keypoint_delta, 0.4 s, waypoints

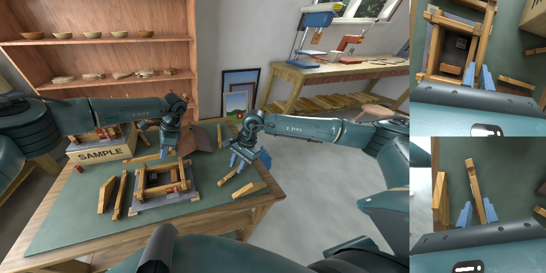R 126 444 339, -14 98 -11, -63 0 78, 27. L -163 394 365, -33 94 -10, -29 0 96, 14. Base. Camera 499, 0 64 77, 100 0 0

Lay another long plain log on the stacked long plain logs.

L541505486501499499496499508 B500500500
